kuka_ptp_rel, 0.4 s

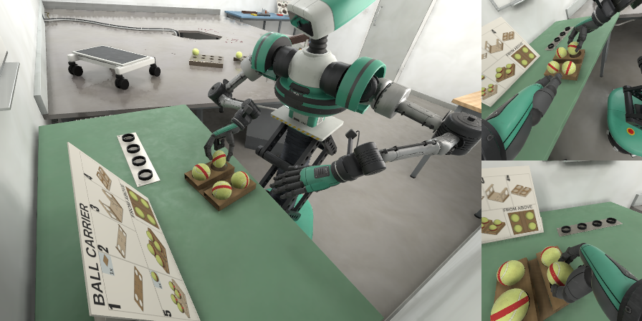R joints 37 38 -60 132 -5 -92 123, 458 -57 69, 44 45 -78, 71 -70 0, 47, tips 15 18 124, 23 79 125, 6 81 125, -11 43 56, -22 42 51. L joints 28 86 -26 116 114 -63 -26, 394 271 113, -26 -14 -96, -62 78 6, 29, tips 55 -104 74, 27 -144 96, 4 -153 102, -18 -145 98, -39 -123 85. Torso joints 229. Base. Camera 954 477 613, -60 -52 -60, -71 70 10

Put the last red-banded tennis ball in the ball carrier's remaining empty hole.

R: PTP_REL {A1 -0.67, A2 0.95, A3 -2.14, A4 -1.69, A5 -1.71, A6 2.58, A7 2.22}
R: GRIP(32.2)
L: PTP_REL {A1 0.01, A2 0.14, A3 0.04, A4 0.12, A5 0.08, A6 0.06, A7 0.04}
L: GRIP(29.3)
